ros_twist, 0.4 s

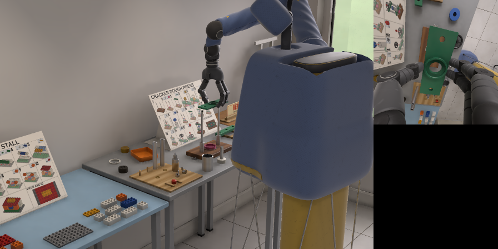R 634 -195 1004, -5 -1 -100, -96 -29 5, 54, tips 0 -39 176, 15 40 178, -15 35 178. Base. Camera -1339 1729 1815, 71 -63 -32, -66 -75 0

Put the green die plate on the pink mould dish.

twist: {linear: {x: 0.020, y: 0.004, z: -0.007}, angular: {x: 0.00, y: 0.00, z: 0.00}}
gripper: {position: 0.039}
thumb: {thumb_x: 0.000, thumb_y: 0.000, thumb_z: 0.000}
index: {index_x: 0.000, index_y: 0.000, index_z: 0.000}
middle: {middle_x: 0.000, middle_y: 0.000, middle_z: 0.000}
cmd_vel: {linear: {x: 0.000, y: 0.000}, angular: {z: 0.000}}
